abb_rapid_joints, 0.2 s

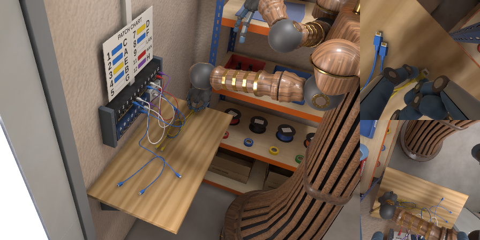R joints -72 103 57 136 -132 -114 -138, 356 -166 592, -19 15 -97, 43 90 5, 195, tips 0 -118 175, 118 0 175, 0 125 171, -125 0 171. L joints -7 78 -118 76 -111 58 1, 626 -219 39, 22 -5 -97, -8 -100 3, 0, tips 0 -21 148, 17 0 182, 0 24 105, -11 -2 179. Torso joints 479. Base. Camera 266 1226 1254, 22 -72 -66, -94 -34 5
T_ROB_R: MoveAbsJ [-72.3,102.9,56.7,136.0,-132.0,-113.5,-138.5], vmax, fine, tool0;
T_ROB_R: g_MoveTo 195.4;
T_ROB_R: Set_thumb [0.0,-117.7,174.7];
T_ROB_R: Set_index [117.6,0.3,174.9];
T_ROB_R: Set_middle [0.0,124.9,170.8];
T_ROB_R: Set_ring [-124.9,-0.1,171.1];
T_ROB_L: MoveAbsJ [-7.3,78.1,-118.0,76.1,-110.9,57.9,1.3], vmax, fine, tool0;
T_ROB_L: g_MoveTo 0.0;
T_ROB_L: Set_thumb [0.0,-20.9,148.5];
T_ROB_L: Set_index [16.6,0.1,181.9];
T_ROB_L: Set_middle [0.0,24.3,104.5];
T_ROB_L: Set_ring [-11.1,-1.7,178.9];
Set_torso [478.8];
Set_base [0.0,0.0,0.0];

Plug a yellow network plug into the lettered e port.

T_ROB_R: Set_thumb [0.0,-118.5,174.6];
T_ROB_R: Set_index [117.7,0.3,174.8];
T_ROB_R: Set_middle [0.0,124.4,171.2];
T_ROB_R: Set_ring [-124.9,-0.1,171.0];
T_ROB_L: MoveAbsJ [-7.6,77.9,-118.1,75.8,-111.1,57.8,1.4], vmax, fine, tool0;
T_ROB_L: Set_thumb [0.0,-26.2,141.0];
T_ROB_L: Set_index [4.9,0.0,175.8];
T_ROB_L: Set_middle [0.0,25.4,111.3];
T_ROB_L: Set_ring [1.7,-1.3,171.5];
Set_base [0.2,0.0,0.0];
